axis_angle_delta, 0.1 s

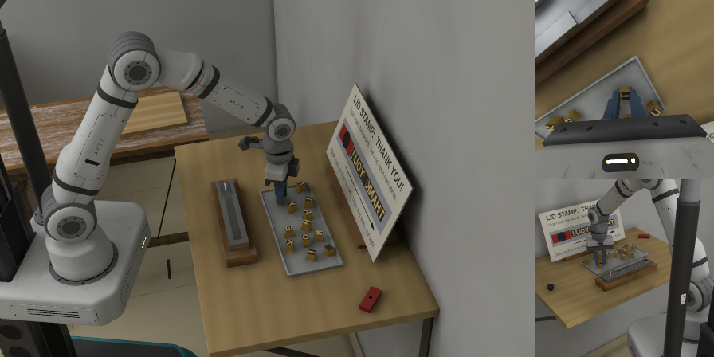R 516 209 27, 0 0 -100, 11 99 0, 17. Camera 725 -1154 1242, -13 75 -64, 99 13 -5

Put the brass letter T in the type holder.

position: -0.1 -0.1 1.8; rotation: 0.00 0.01 1.00 1.0; gripper: 0.0
